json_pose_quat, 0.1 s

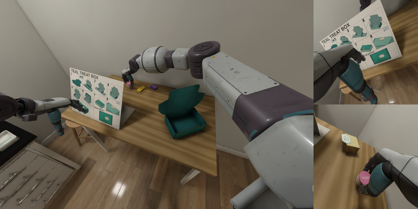R 1007 -123 59, 7 -2 -100, 89 45 6, 43, tips 21 23 153, 30 89 155, 6 85 155. L 658 229 157, 0 1 -100, -82 57 1, 119, tips 21 14 152, 29 -128 154, 6 -131 154. Base. Head -24 46. Camera 206 -31 586, 64 -28 -72, -40 -91 0
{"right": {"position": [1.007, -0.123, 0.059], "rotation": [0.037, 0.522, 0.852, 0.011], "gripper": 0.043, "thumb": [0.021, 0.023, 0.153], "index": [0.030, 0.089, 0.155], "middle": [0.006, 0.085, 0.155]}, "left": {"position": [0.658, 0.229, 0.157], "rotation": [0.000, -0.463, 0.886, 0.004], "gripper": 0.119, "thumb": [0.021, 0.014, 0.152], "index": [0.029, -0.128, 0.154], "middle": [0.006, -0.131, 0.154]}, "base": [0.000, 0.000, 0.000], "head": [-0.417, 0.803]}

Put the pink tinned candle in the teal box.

{"right": {"position": [0.971, -0.170, 0.065], "rotation": [0.031, 0.502, 0.864, 0.014], "gripper": 0.028, "thumb": [0.022, 0.033, 0.152], "index": [0.030, 0.083, 0.154], "middle": [0.006, 0.081, 0.154]}, "left": {"position": [0.658, 0.228, 0.157], "rotation": [0.001, -0.463, 0.886, 0.005], "index": [0.030, -0.129, 0.154], "middle": [0.005, -0.131, 0.154]}}
